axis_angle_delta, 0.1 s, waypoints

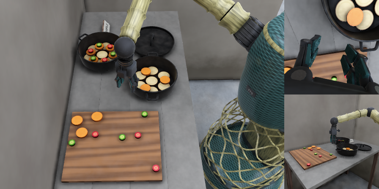R 671 -295 933, -1 0 -100, -64 77 1, 61. Base. Camera 993 575 1993, -26 -57 -78, -91 42 0

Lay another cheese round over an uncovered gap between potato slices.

position: 5.3 1.1 -1.3; rotation: 0.01 -0.70 0.71 0.5
base: 0.0 0.0 0.0
